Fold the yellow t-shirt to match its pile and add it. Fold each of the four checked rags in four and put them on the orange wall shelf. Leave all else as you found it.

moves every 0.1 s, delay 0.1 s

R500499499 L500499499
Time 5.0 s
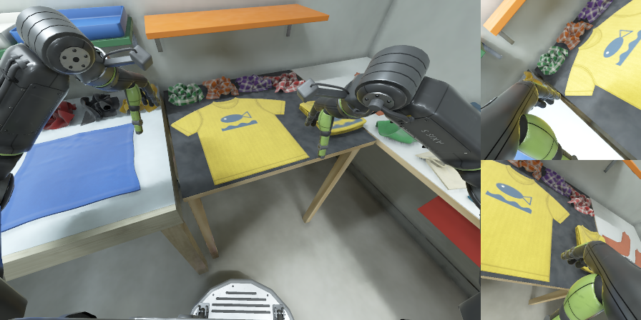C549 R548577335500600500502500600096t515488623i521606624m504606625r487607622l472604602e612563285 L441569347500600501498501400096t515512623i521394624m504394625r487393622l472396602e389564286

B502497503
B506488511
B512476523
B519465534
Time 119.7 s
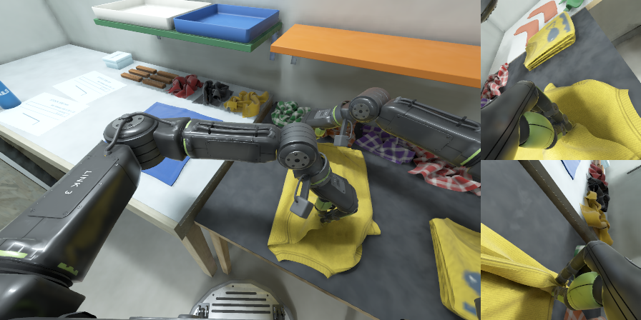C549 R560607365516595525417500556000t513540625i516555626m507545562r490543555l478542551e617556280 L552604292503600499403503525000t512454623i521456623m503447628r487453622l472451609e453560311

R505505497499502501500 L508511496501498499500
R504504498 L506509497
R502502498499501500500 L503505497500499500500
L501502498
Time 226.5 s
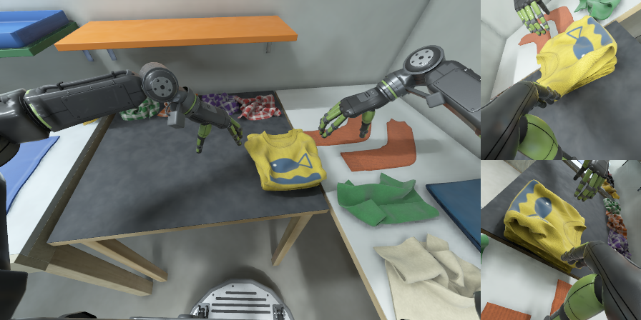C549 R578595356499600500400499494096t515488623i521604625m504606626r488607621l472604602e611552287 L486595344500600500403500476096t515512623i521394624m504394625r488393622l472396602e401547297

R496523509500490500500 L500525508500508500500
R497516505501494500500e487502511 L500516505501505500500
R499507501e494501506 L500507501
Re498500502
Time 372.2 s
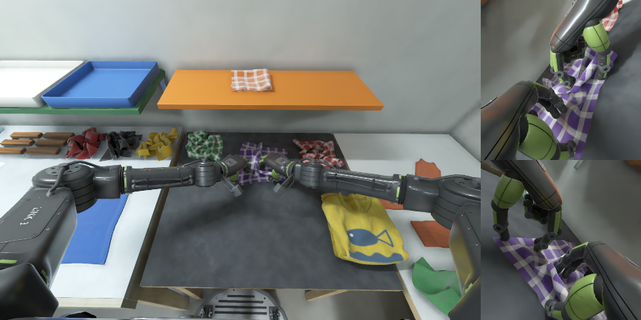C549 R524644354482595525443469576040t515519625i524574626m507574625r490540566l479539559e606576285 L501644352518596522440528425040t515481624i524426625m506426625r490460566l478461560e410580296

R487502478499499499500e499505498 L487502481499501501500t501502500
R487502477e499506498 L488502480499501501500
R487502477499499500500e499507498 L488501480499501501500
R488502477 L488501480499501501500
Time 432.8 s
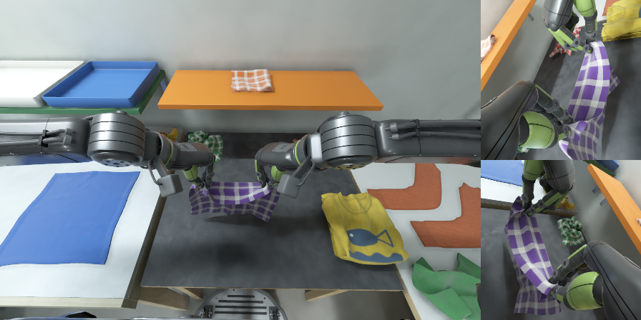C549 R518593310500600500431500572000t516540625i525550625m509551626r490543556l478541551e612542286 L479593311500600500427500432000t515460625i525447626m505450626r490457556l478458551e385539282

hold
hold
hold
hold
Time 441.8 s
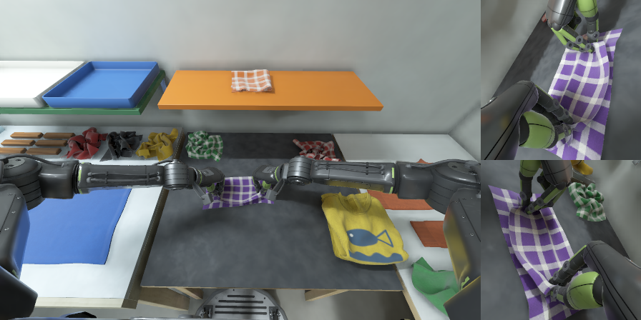C549 R519646338499600501427498568000t515540625i524551626m508552626r490543556l478542551e603570291 L480646336502600502432503427000t516459625i525447626m505451626r490457556l478458551e397568292

R503501497t500478499i500520500m500524500r500498508l501498507 L498499496t499523500i500478500m502476501r500503507
R503500497t500474500i500522500m499521500 L498499496t498527500i500477498m500480499r500502507l501502506
R502499497t500480500i499521499m499515500 L498499497t499518500i499485498m500485499r500501505
R502499496t500488499i499510499r500500502l500500502 L498499497r500500502
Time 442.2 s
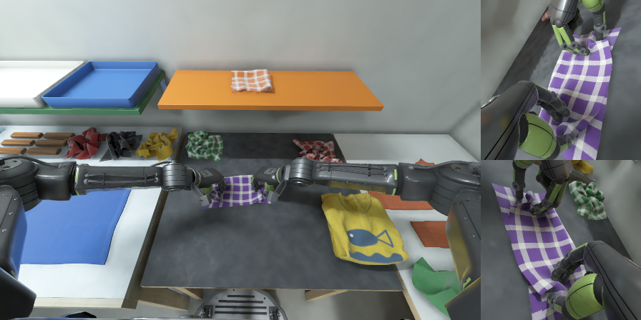C549 R520647337499600501427499568038t515520624i524572626m507574626r490541564l479539558e604571290 L479646335502600502432503427038t515481625i525426626m506428625r490460564l479461557e396568291

R502499496t500493499i500503499r500500502 L498499497t500501500m500496500r500500502l500500502
R502499497 L498499497l500500501
R502499497t500501501 L498499497
R502499497t500503501m500499500 L499499496
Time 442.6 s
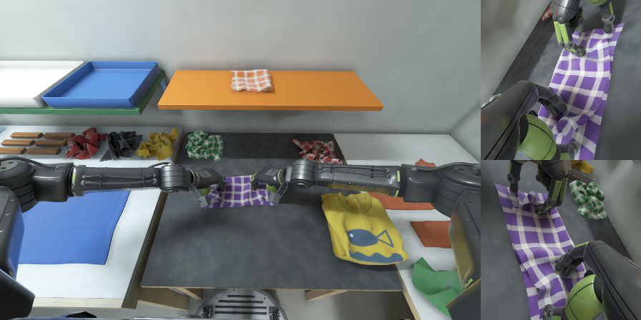C549 R521647336499600501427499568051t515512623i524578625m507578625r490540566l479539559e605571289 L478646335502600502432503427046t515484624i524423625m506423625r490460566l479461560e395568290

R502499497t500509500i500498500m500497499r500500499 L499499496
R502499497t500514499i499495500m500494499r500500497l500500497 L498499497
R502499497t501516498i499493500m500493498l501500497 L498499497
R502499497t500509499m500495499r500500497 L498499497
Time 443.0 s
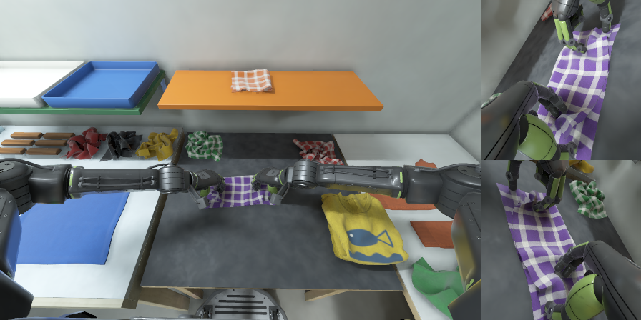C549 R522647335499600501427499568037t515522624i523575625m506574625r490541564l479540558e606571288 L477646334502600502432503427046t515484625i524423625m506423625r490460566l479461560e394568289

R502499497t500503500i500496500m500496500r500500497l501501498 L498499497
R502499497t499488502i501506501m500507502r500500502l500500502 L498499497
R502499497r500500504l500500502 L498499497
Rt500490501
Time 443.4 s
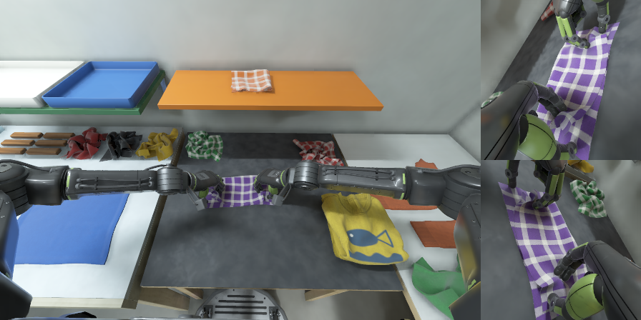C549 R523647335499600501427499568035t515523624i524574625m507573625r490540563l479540557e607571288 L476646333502600502432503427046t515484625i524423625m506423625r490460566l479461560e393568288

Rt500495500m500502500l500500502
Rt500496500
hold
L500498499
R501499499501500501500 L500496499502500499500
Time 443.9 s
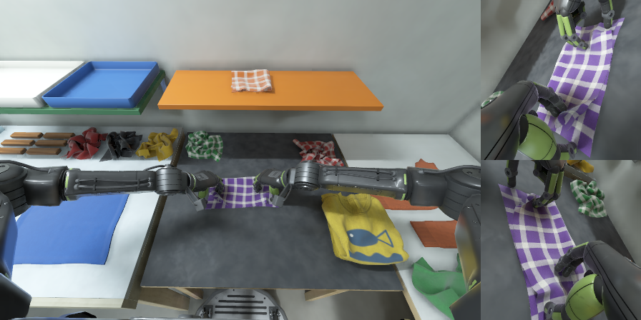C549 R523647334499600501427499568047t515515625i524577626m507577625r490540566l479540559e607571288 L476646332502600502432503427046t515484625i524423625m506423625r490460566l479461560e393568288

R501498499503500502500 L501494498504500497500
R501498498504500503500 L501492498505500495500
R501498498504500504500 L502491498507500493500
R501498498504500505500t500500499 L504492500508500493500
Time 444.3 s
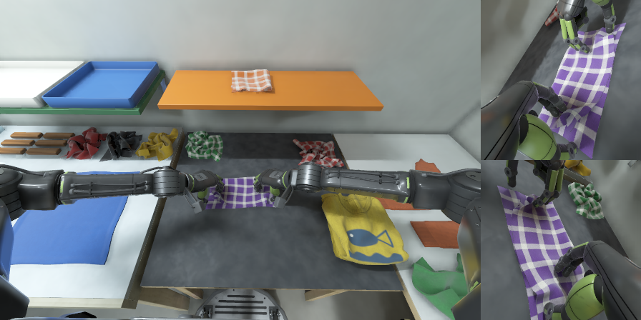C549 R523646334496600505427493568047t515515625i524577626m507577625r490540566l479540559e609572285 L476643332507599508432511427046t515484625i524423625m506423625r490460566l479461560e390570284

R502498499504500504500 L505494502508500493500
R502499498504500504500t500501500 L506495504508500492500
R501498499504500504500t500501500 L507497505508500492500
R502498498505500505500 L508500506508500493500
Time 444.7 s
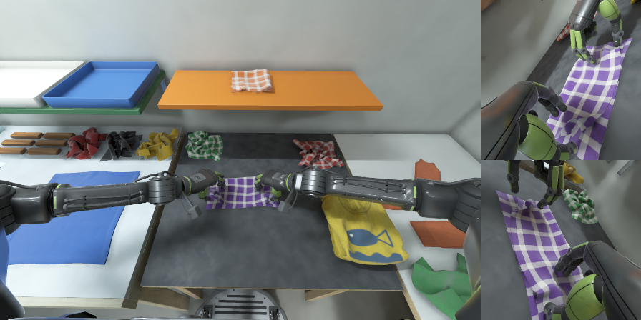C549 R524646334489599511428484567047t515516624i524577626m507577625r490540566l479540559e612575281 L480641335520596521435529430046t515484625i524423625m506423625r490460566l479461560e388576279

R502498498507500507500 L508503506507500494500
R502498498506500506500 L505506503504500496500
R501498498504500504500 L502506500502500498500
L500504500
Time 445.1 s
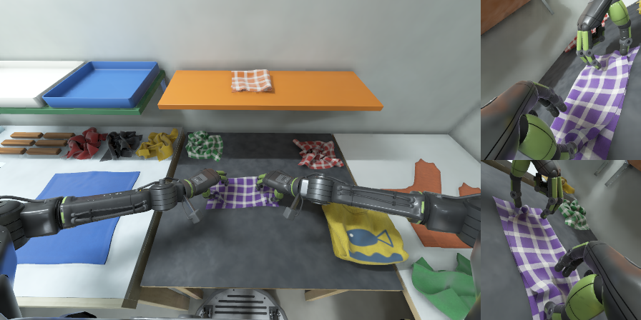C549 R524645334481596519429473566046t515516624i524577626m507577625r490540566l479540559e614579276 L482643337525593527437537432046t515484625i524423625m506423625r490460566l479461560e389583276

hold
Rt500500501
hold
hold
R500500499
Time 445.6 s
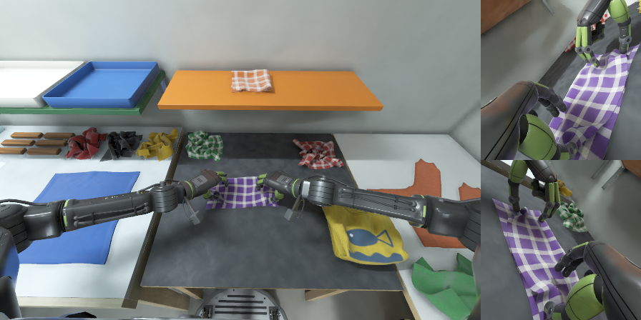C549 R524645334480596519430473565046t515517625i524577626m507577625r490540566l479540559e615579275 L482643337526593527437537432046t515484624i524423625m506423625r490460566l479461560e389583276

L500499498
R500500499 L499499497
R501500498 L497499495
R502500497t500499500 L496499493
R502500497 L496499491
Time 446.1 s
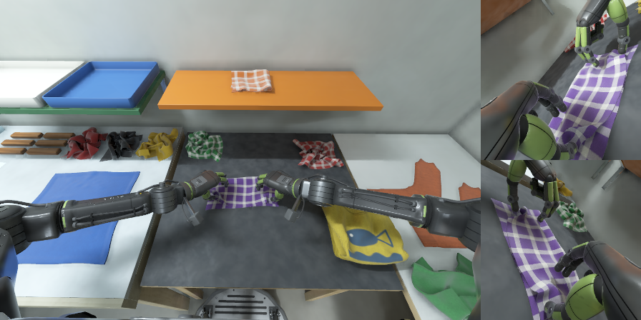C549 R524645334480596519429473565044t515518625i524577626m507577625r490540566l479540559e615579275 L481643335526593527437538432046t515484624i524423625m506423625r490460566l479461560e388583275

R502500497 L496499491
R502500497 L496499491
R502500497t500497500 L495500491
R502500497 L495500491
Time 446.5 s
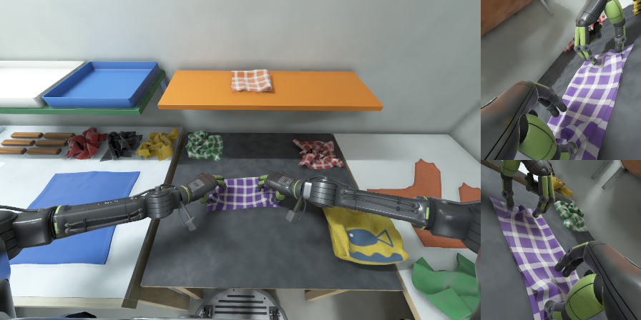C549 R525645333480596519430473565044t515518625i524577626m507577625r490540566l479540559e616579274 L480643332526593528437538432046t515484624i524423625m506423625r490460566l479461560e386583272

R502500497t499496500 L496499491e496497497
R502500497 L496499492
R502500498 L497499494
Rt500496500 L499499496
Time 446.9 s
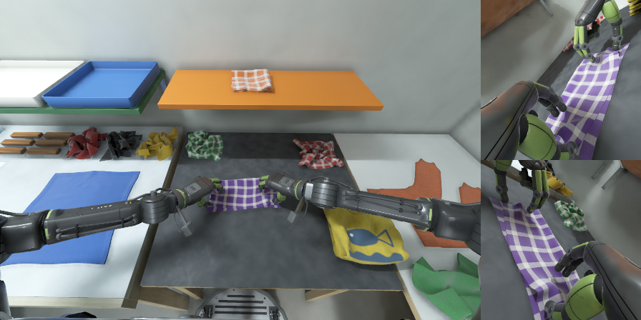C549 R526644332480596519430473565045t515517624i524577626m507577625r490540566l479540559e616579273 L478643329526593528437538432045t515483624i524423625m506423625r490460566l479461560e384582270

R501500499t500496500
L500500499
Rt500496500
L500499499
R500500500499500499500t500488500i500507500m500507500 L501497500499499501500t500509500i500493500m500493500
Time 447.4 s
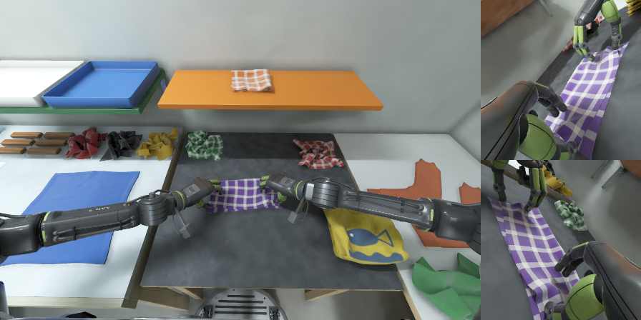C549 R526644332480596519430473565046t515516624i524577626m507577625r490540566l479540559e617579273 L478643329526593527437538432045t515483624i524423625m506423625r490460566l479461560e384582270

R499500500498500498500t500487500 L502495502498498502500t500510500
R498501501497500497500t500487500 L503494504497497503500t500507500
R497501501497500496500 L504494505495496504500t500502500
R498501502497500497500e494491512 L504496505495494504500t500499500
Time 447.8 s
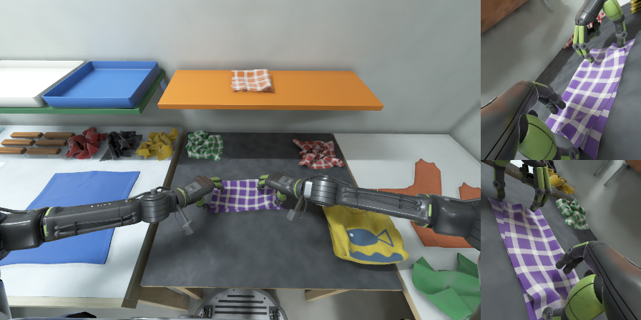C549 R525644333485598515429478567063t515506624i524584626m507584625r490540566l479540559e615576277 L478641330521595524438531428061t515492625i524416625m506416625r490460566l479461560e386580274

R498501501498500498500 L503497505495492504500
R499501500498500498500t501498500 L502499504495491503500
R499501500t501500500 L502499504496491503500
R499500500499500499500t501501500 L501499505496492503500
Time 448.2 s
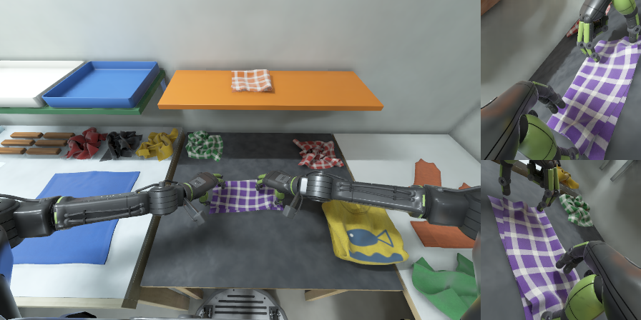C549 R525645333487598512428483567066t515504624i524584626m507584625r490540566l479540559e613574280 L479641332513597519447523418060t515491625i524416625m506416625r490460566l479461560e389581278

R499500500499500498500t501502500 L501499505496492503500
R498500500499500498500t501503500 L501500505496491503500
R498500500499500499500t501504500 L501500504495491503500
R499500500498500498500t501504500 L500501504495492503500
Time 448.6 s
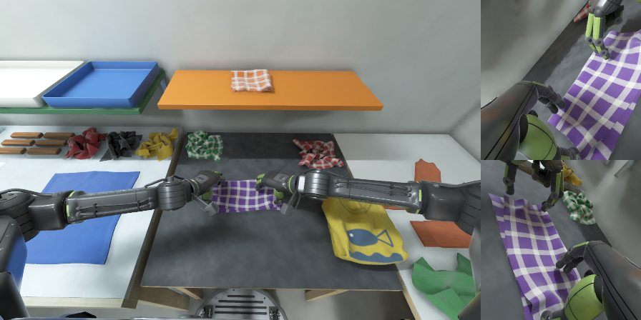C549 R524645333490599510428486567064t515505624i524584626m507584625r490540566l479540559e612573282 L479642334508599514456516412060t515491625i524416625m506416625r490460566l479461560e393581282

R499500500497500497500t500504500 L500502504494493503500
R498501500496500496500 L500504503494493503500
R498501500495500495500t500503501 L500505502494494503500
R499501500496500495500 L500506501495496502500e509498509
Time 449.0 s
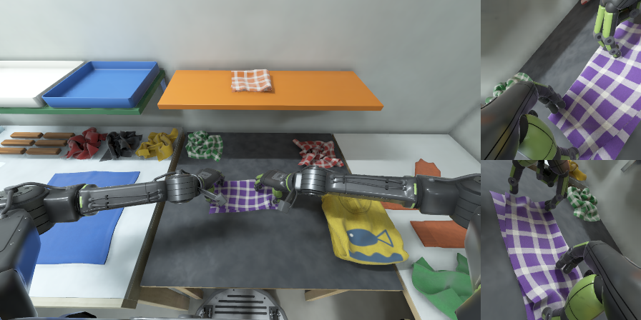C549 R524646334496600504427495568060t515509624i524584626m507584625r490540566l479540559e609571286 L479644336502600505466505406060t515491625i524416625m506416625r490460566l479461560e398582286

R499501500496500496500t500502500 L500505500497498502500
R499501499497500497500 L500503499498499501500
L500501499
Rt499500500
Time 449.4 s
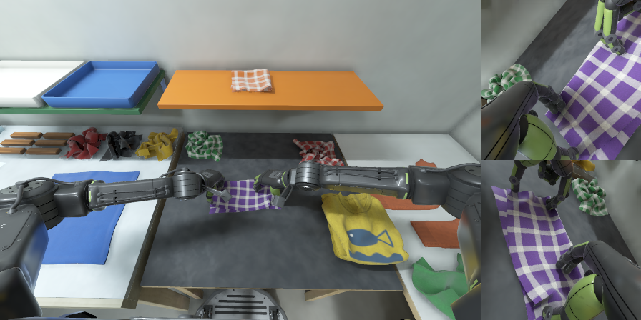C549 R524647334501600500427501568058t515511624i524584626m506584625r490540566l479540559e607569288 L479646336500600501468501405060t515491625i524416625m506416625r490460566l479461560e399581288

Rt499499500
Ri500500499
Rt500491500i500509499m500510500 Lt500509500i500491500m500491500
R501500498t500491500i500511499m500511499 L500499498
R502500498i500507500m500511499 L499499497
R502499498t500496500m499507500 L499499496
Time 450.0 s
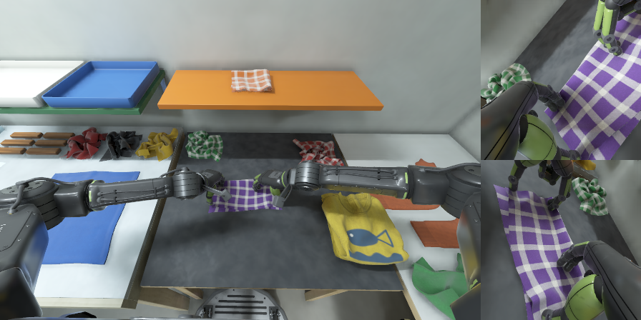C549 R524647333501600500427501568076t515503624i524594625m507594625r490540566l479540559e607569288 L479646335500600501468501405076t515499625i524407625m506408625r490460566l479461560e399582288

R502499498 L499499496
R502499497i500499500
Rm500500501 L499499497
R501500497t501503500i500497500m501499500 L499500496
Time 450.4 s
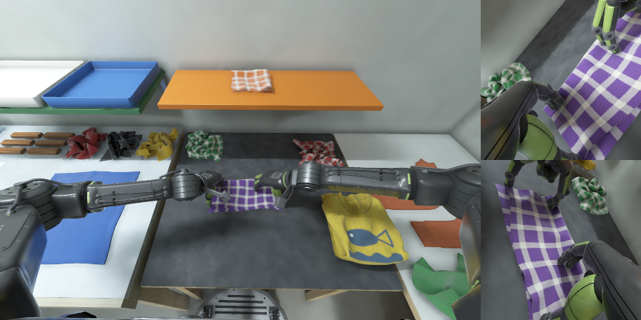C549 R525647333501600500427501568079t515501624i524592625m506597625r490540566l479540559e608569287 L478646334500600501468501405077t515500625i524407625m506407625r490460566l479461560e398582287

Rt501508500i500495500m501495500r500500498l500500498
Rt501513501i499493501m500492500r500500497
Rt500510500l501500497
Rt500506500i500496500m500495500r500500497
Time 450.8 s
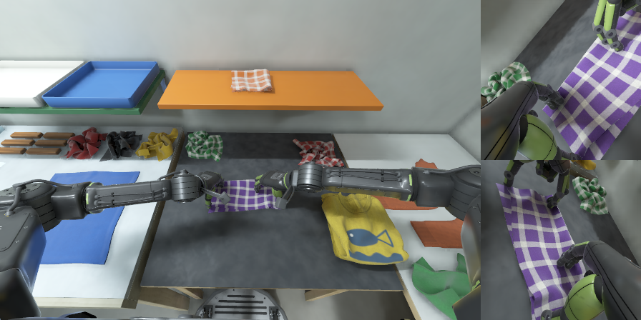C549 R525647332501600500427500568066t515509625i523587626m506592625r490540564l479540558e608569287 L478646334500600501468501405077t515500625i524407625m506407625r490460566l479461560e398582287

R500500499t500502500r500500497l501500498
Ri500497500m500497500r500500497l500500498
Ri500498500r500501498l500501498
Rr500501500l500501500
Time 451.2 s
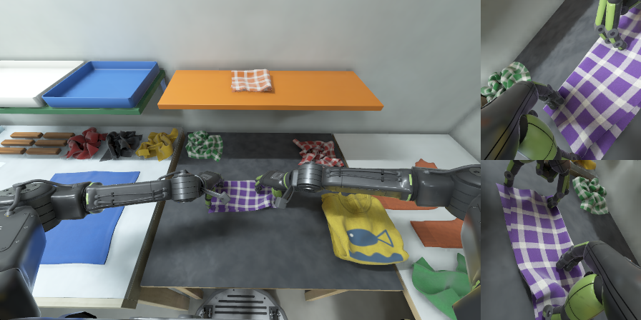C549 R525647332501600500427501568059t515512625i523583625m506588625r490541561l479541555e608569287 L478646334500600501468501405078t515500625i524407625m506407625r490460566l479461560e398582287

Rm500498500l500500501
R500500499501500501500r500500502
R500499500502500502500t500497500i500502500m500499500l500500502
R500498500504500504500t500494499i500505500m500502500r500499503l500500502
R500497500506500505500t500493499i500506500r500499503
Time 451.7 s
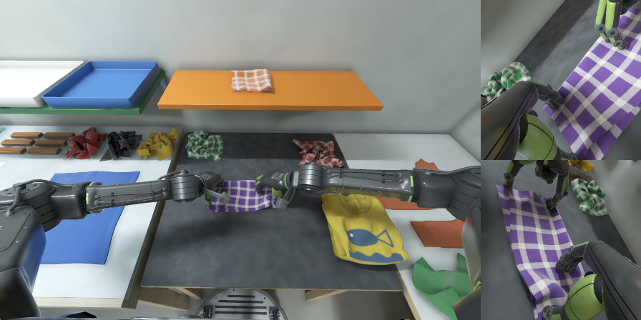C549 R525646333498600503427497568062t515509625i524585625m506587625r491541563l479540557e609570285 L478646334500600501468501405078t515500625i524407625m506407625r490460566l479461560e398582287

R500496499506500506500i500505500l500500502
R501497499505500506500t500496500m500501500r500500502
R503498498504500504500t500497500i500501500
R505498497503500503500l500499501
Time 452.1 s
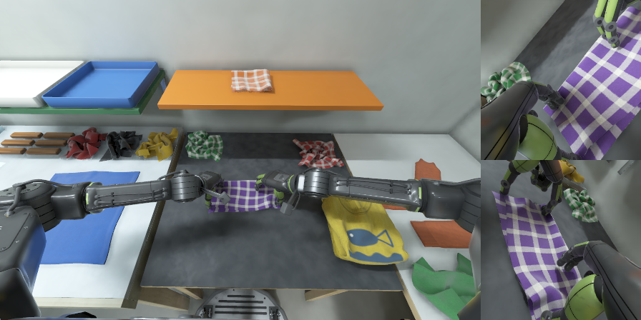C549 R525645333490599510428486568070t515504624i524589625m506589625r491540566l478540558e613573281 L478646334500600501468501405078t515500625i524407625m506407625r490460566l479461560e398582287

R506499497502500502500
R505499496t499499500
R505499497501500501500
hold
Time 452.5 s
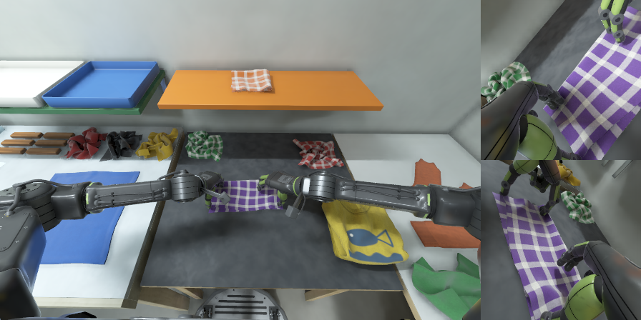C549 R528645332488599512428483567071t515503624i524589625m506589625r491540566l478539559e615573278 L478646334500600501468501405078t515500625i524407625m506407625r490460566l479461560e398582287

Rt499500500
hold
hold
R500494499t500510500i500491500m500495500 L500493499t500491500i500510500m500510500
R499488499t500511500i500490500 L500487499t500489500i500512500m500512500
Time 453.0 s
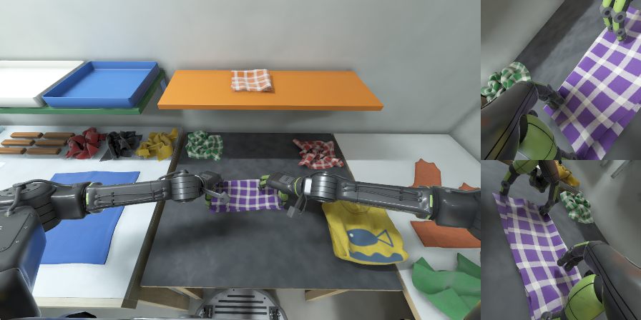C549 R528643332488599512428483567063t515508624i524584626m506587625r491540566l478539559e615573278 L478644334500600501468501405068t515495625i524412625m506412625r490460566l479461560e398581287

R498487500500496499500t500505500i500496500m500495500 L499485499502502499500t500489500i500512500m500512500
R496490500499491498500t500504500i500497500m500495500 L497486498503503499500t500491500i500505500m500505500
R492492501499488498500t500499500i500499500m500499500e491474519 L495489499504504499500t500497500i500504500m500504500
R490493501498488498500t500504500i500497500m500499500 L493491499505504498500t500498500
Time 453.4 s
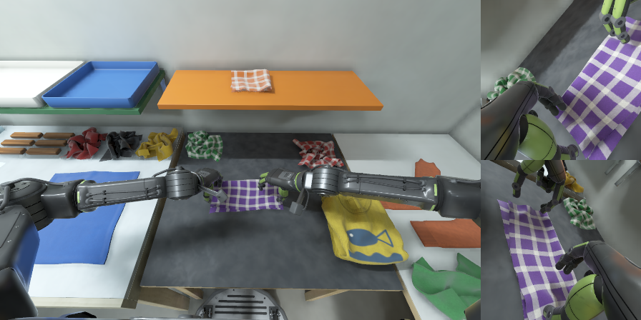C549 R526640332489599509419486557054t515512624i524580626m506582625r491540566l478539559e614565282 L477639334502600506463506407050t515486625i524421625m506421625r490460566l479461560e395579286

R488494502498488498500t500502500i500499500m500497500 L490493499505504498500m500501500
R486495502498488497500t500506500i500497500 L489494498504504498500t501491499i500504499m500504499r500500498l500500499
R485496502499488497500t500500501i500500499e476476523 L489494499504504498500t500497500i500502500m500502500r500500499l500499500
R486497502499488498500t500499500i500501500e479483518 L488493499504504498500t501492499i500504500m500505499r500500498l500500498
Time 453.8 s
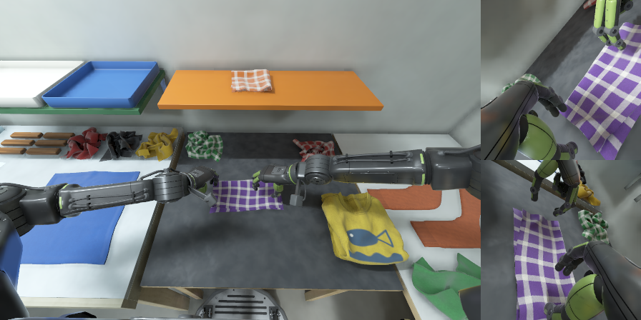C549 R521639333492600505411490544047t515516625i524578625m506579625r491540566l478539559e606554292 L473637334505599511459512410041t515481624i524424625m506424625r490460565l479461559e389577280

R486499502499488498500i500501500e482493514 L488491498505504498500t500503500i500498500m500499500r500500501l500500501
R487499501499487497500 L488490498505504498500i500498500
R487499500499487497500 L487488499504504498500m500497501
R487500500499488498500 L486486501504504497500
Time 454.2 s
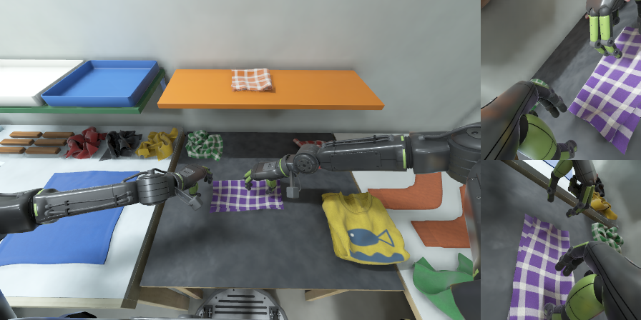C549 R515638334496600502403495525050t515514624i524579625m506579625r491540566l478539559e600554296 L467632334509598518453520414045t515483624i524423625m506423625r490460566l478461560e383573274

R487503501499488498500 L485485501504504497500
R487504501500487498500 L483484501504503497500
R487505501500487498500 L482484501504503498500
R487506500500488499500 L482484502504503498500e489483485
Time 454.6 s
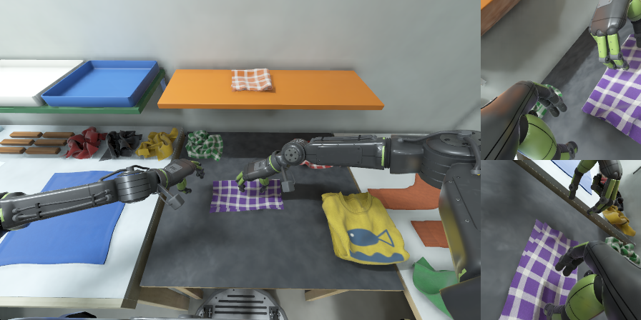C549 R509640335499600501400499506050t515514624i524579625m506579625r491540566l478539559e594561299 L460626335514596523450527418046t515483624i524423625m506423625r490460566l478461560e377568267

R489505500500490499500 L485485501504503498500
R492503500500493499500 L489489501503502499500
L495495500501501499500
R500500499
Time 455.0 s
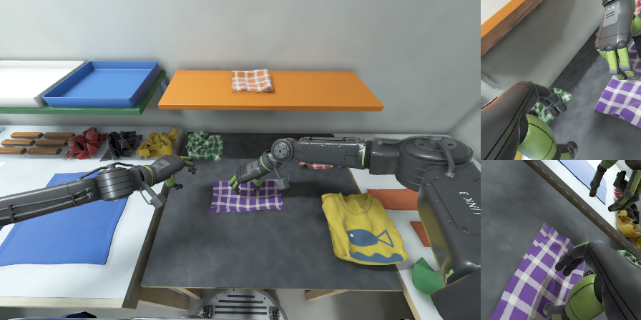C549 R506643335500600500400500498050t515514624i524579625m506579625r491540566l478539559e589564301 L456623336517595526449531420046t515483624i524423625m506423625r490460566l478461560e375564262

R501499499500500500500
R501499499
hold
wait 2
R501503499
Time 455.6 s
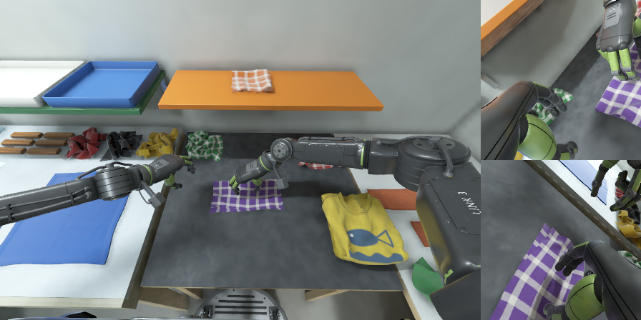C549 R506643335500600500400500498050t515514624i524579625m506579625r491540566l478539559e589564301 L456623336517595526449531420046t515483624i524423625m506423625r490460566l478461560e375564262

R501506500
R501507500
R501507499
R500507499
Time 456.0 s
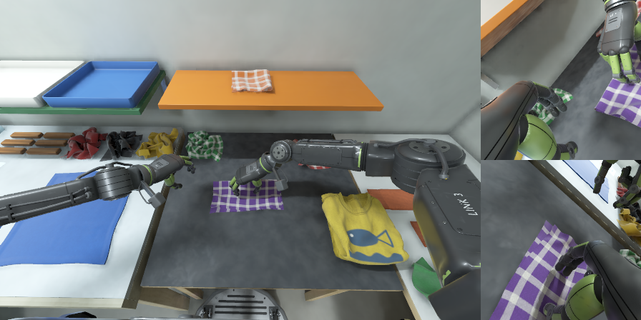C549 R506646335500600500400500498050t515514624i524579625m506579625r491540566l478539559e588567301 L456623336517595526449531420046t515483624i524423625m506423625r490460566l478461560e375564262

R500506499
R501504499
hold
Rm500501500 L501499499
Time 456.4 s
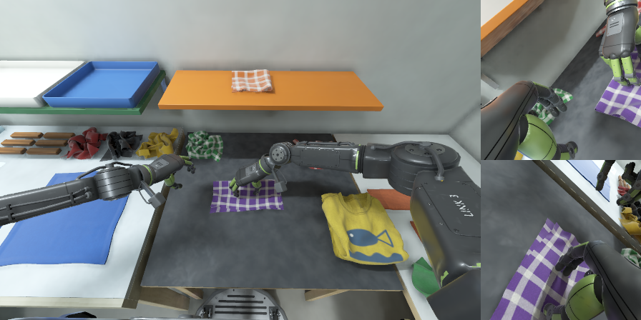C549 R506647336500600500400500498050t515514624i524579625m506579625r491540566l478539559e588568301 L456623336517595526449531420046t515483624i524423625m506423625r490460566l478461560e375564263

hold
Rt500505500i500495500m500495500
Rm500495500
Ri500495500m500495500
Rt500505500i500495500m500495500
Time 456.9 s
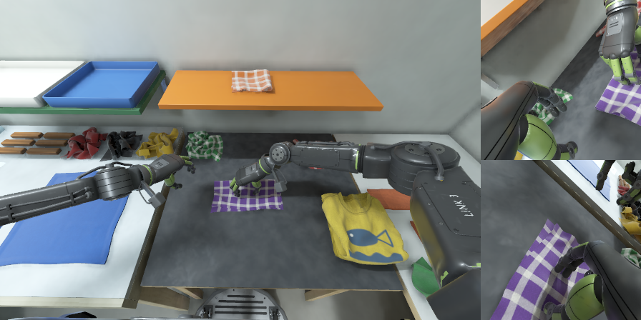C549 R506647336500600500400500498044t515516624i524575625m506575625r491540566l478539559e588568301 L456623336517595526449531420046t515483624i524423625m506423625r490460566l478461560e375564263

Ri500495500m500495500
Ri500495500m500495500
Rt500499500i500495500m500495500
Ri500495500m500495500
